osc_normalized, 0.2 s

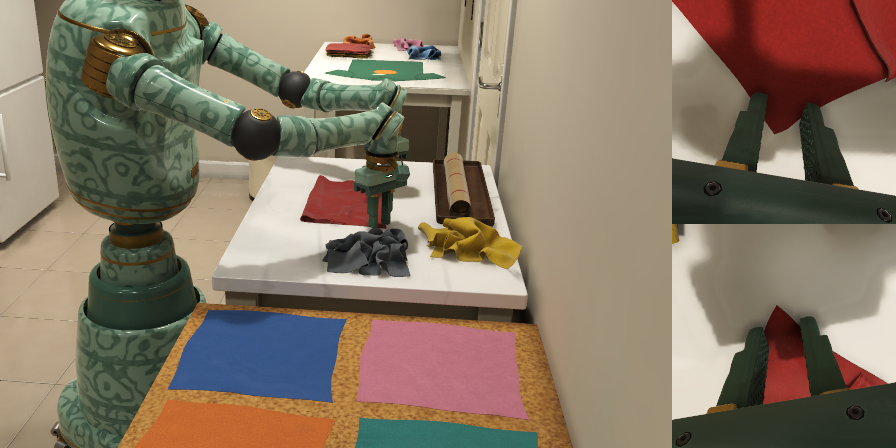R 590 -134 844, 1 1 -100, -71 -71 -1, 26. L 593 105 844, 0 1 -100, -67 75 0, 27. Base. Camera 629 -1650 1461, -8 92 -38, 100 9 2

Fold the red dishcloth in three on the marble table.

[-0.003, 0.012, -0.001, 0.000, 0.000, 0.000, 0.60, -0.004, -0.008, -0.006, -0.004, -0.003, -0.004, 0.61, 0.000, 0.000, 0.000]
